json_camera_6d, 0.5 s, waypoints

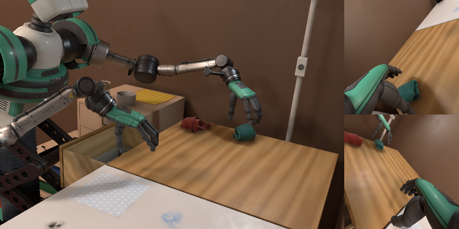R -98 90 1008, 15 93 34, 99 -15 -1, 70, tips 15 4 124, 21 89 125, 4 90 125, -12 90 121, -28 92 108. L 246 16 1280, 3 98 20, -55 -15 82, 96, tips 15 9 124, 22 -103 125, 4 -103 126, -13 -104 122, -28 -102 103. Base. Camera 670, 7 -94 -33
{"right": {"position": [-0.098, 0.090, 1.008], "rotation": [-0.040, -0.333, 0.942, 0.988, -0.152, -0.012], "gripper": 0.070, "thumb": [0.015, 0.004, 0.124], "index": [0.021, 0.089, 0.125], "middle": [0.004, 0.090, 0.125], "ring": [-0.012, 0.090, 0.121], "little": [-0.028, 0.092, 0.108]}, "left": {"position": [0.246, 0.016, 1.280], "rotation": [-0.834, 0.137, -0.535, -0.552, -0.155, 0.820], "gripper": 0.096, "thumb": [0.015, 0.009, 0.124], "index": [0.022, -0.103, 0.125], "middle": [0.004, -0.103, 0.126], "ring": [-0.013, -0.104, 0.122], "little": [-0.028, -0.102, 0.103]}, "base": [0.000, 0.000, 0.000]}

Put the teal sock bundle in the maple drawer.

{"right": {"position": [-0.097, 0.092, 1.008], "rotation": [-0.040, -0.334, 0.942, 0.989, -0.150, -0.011], "gripper": 0.071, "thumb": [0.015, 0.004, 0.124], "index": [0.021, 0.090, 0.125], "middle": [0.004, 0.090, 0.125], "ring": [-0.012, 0.090, 0.121], "little": [-0.027, 0.091, 0.109]}, "left": {"position": [0.256, 0.038, 1.290], "rotation": [-0.834, 0.134, -0.535, -0.551, -0.170, 0.817], "gripper": 0.096, "thumb": [0.015, 0.008, 0.124], "index": [0.021, -0.102, 0.125], "middle": [0.004, -0.102, 0.125], "ring": [-0.013, -0.103, 0.122], "little": [-0.028, -0.102, 0.104]}, "base": [0.000, 0.000, 0.000]}
